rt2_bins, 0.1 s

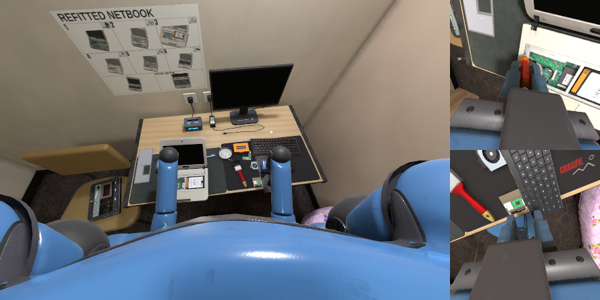R 357 -244 859, 0 0 -100, -18 -98 0, 30. L 405 283 853, 1 37 -93, -2 -93 -37, 20. Base. Head -5 60. Camera 96 -6 1614, 49 -4 -87, -8 -100 0

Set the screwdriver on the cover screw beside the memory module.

0 128 128 128 128 128 128 175 128 129 129 124 128 128 255 128 128 128 128 128
